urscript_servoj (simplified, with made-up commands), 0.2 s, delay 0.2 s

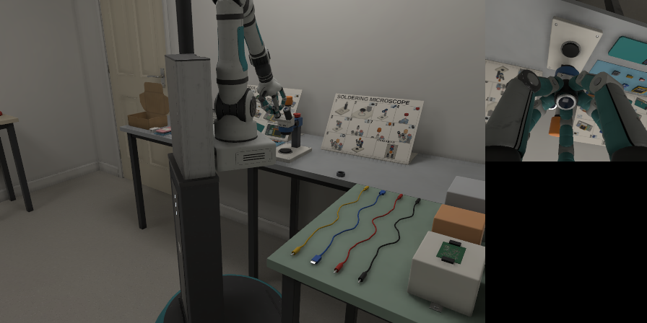R joints -55 -12 140 -20 28 -14, 331 316 1015, 38 25 -89, 3 96 28, 24, tips 0 -19 146, 18 -6 146, 12 16 146, -12 16 146, -19 -6 146. Torso joints 637. Base. Camera -276 -1143 1336, 28 90 -34, 95 -30 -2
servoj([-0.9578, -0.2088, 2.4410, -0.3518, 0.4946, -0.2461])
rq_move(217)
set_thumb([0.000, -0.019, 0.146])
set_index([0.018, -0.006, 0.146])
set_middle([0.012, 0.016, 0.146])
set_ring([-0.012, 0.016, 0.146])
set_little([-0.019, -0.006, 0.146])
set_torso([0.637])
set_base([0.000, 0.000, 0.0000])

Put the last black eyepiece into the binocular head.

servoj([-1.0309, -0.0701, 2.3029, -0.5033, 0.4573, -0.0386])
rq_move(241)
set_thumb([0.000, -0.001, 0.135])
set_index([-0.007, 0.004, 0.129])
set_middle([-0.005, -0.005, 0.129])
set_ring([0.004, -0.006, 0.129])
set_little([0.007, 0.002, 0.130])
set_base([0.000, 0.000, 0.0001])
